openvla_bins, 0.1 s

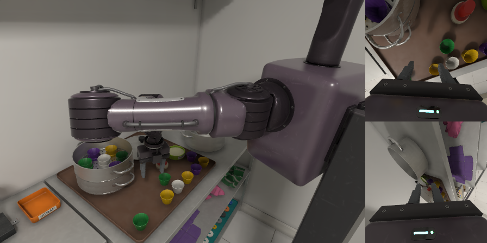R 375 68 1078, -86 34 39, 24 93 -26, 28. L -116 194 821, -10 87 48, 90 -13 42, 63. Base. Camera 676, 6 -89 -45

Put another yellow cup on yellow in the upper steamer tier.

128 128 128 128 128 128 64 138 141 128 126 134 128 147 128 128 128
